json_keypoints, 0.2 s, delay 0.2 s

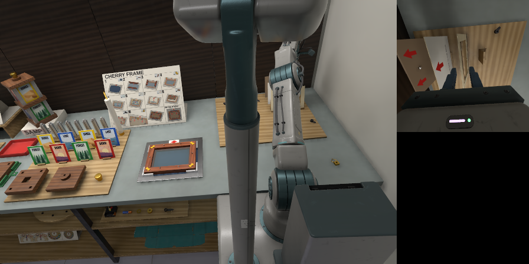R 725 -162 152, -7 0 -100, -100 -3 7, 30. Base. Camera -361 178 768, 77 10 -63, 3 -99 -13
{"arm": {"points": [733.0, -162.3, 271.5, 749.8, -161.7, 150.0, 699.5, -163.3, 153.5]}, "base": [0.0, 0.0, 0.000]}

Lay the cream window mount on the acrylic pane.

{"arm": {"points": [732.8, -161.6, 261.1, 749.7, -161.1, 139.6, 699.4, -162.6, 143.1]}}
